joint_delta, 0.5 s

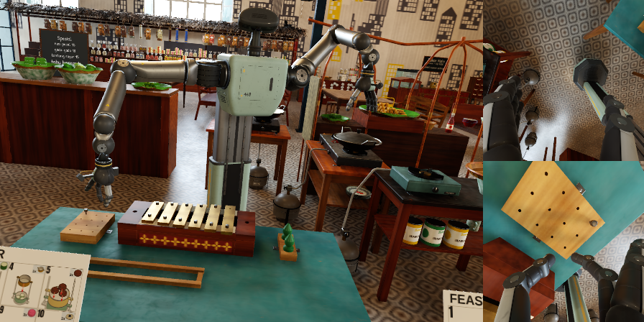R joints 84 98 -123 84 -56 2 -124, 225 -689 911, -8 -3 -100, -93 -35 9, 24, tips 0 -22 145, 23 101 131, 0 19 146, -23 103 129. L joints 20 134 -11 127 -73 40 -150, 313 462 1306, 0 0 -100, 0 -100 0, 126, tips 0 76 145, 23 -74 147, 0 -74 147, -23 -74 147. Torso joints 892. Base. Camera 1542 -759 1517, -85 43 -31, 42 90 9

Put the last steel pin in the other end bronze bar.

R426451408355649622467499t500500500i500502498m500500500r500501500 L498500500499500500500500 B500500500
